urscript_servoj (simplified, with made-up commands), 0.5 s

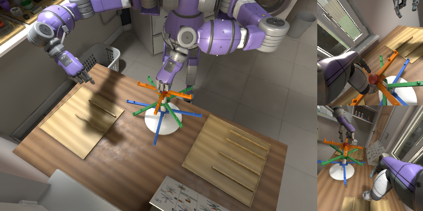R joints 94 74 -61 75 122 -81 -42, 479 -384 317, -11 24 -97, 68 73 10, 29, tips 15 16 125, 15 77 125, 6 43 74, -10 40 66. L joints 119 23 -92 110 66 -70 63, 468 -62 297, 0 0 -100, -87 50 0, 24, tips 15 -20 124, 15 -74 126, 7 -44 74, -10 -40 66. Torso joints 479. Base. Camera 930 -16 918, -51 -8 -86, -14 99 -1
right: servoj([1.6425, 1.2887, -1.0586, 1.3158, 2.1257, -1.4148, -0.7365])
right: rq_move(179)
right: set_thumb([0.015, 0.016, 0.125])
right: set_index([0.015, 0.077, 0.125])
right: set_middle([0.006, 0.043, 0.074])
right: set_ring([-0.010, 0.040, 0.066])
left: servoj([2.0759, 0.4055, -1.6035, 1.9286, 1.1513, -1.2187, 1.1078])
left: rq_move(191)
left: set_thumb([0.015, -0.020, 0.124])
left: set_index([0.015, -0.074, 0.126])
left: set_middle([0.007, -0.044, 0.074])
left: set_ring([-0.010, -0.040, 0.066])
set_torso([0.479])
set_base([0.000, 0.000, 0.0000])

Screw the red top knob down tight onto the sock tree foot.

right: servoj([1.6449, 1.2902, -1.0572, 1.3176, 2.1256, -1.4161, -0.7348])
right: set_middle([0.006, 0.044, 0.074])
right: set_ring([-0.010, 0.040, 0.067])
left: servoj([2.1632, 0.0564, -1.6838, 1.6803, 1.2673, -1.8126, 2.1439])
left: set_thumb([0.015, -0.019, 0.125])
left: set_index([0.015, -0.075, 0.125])
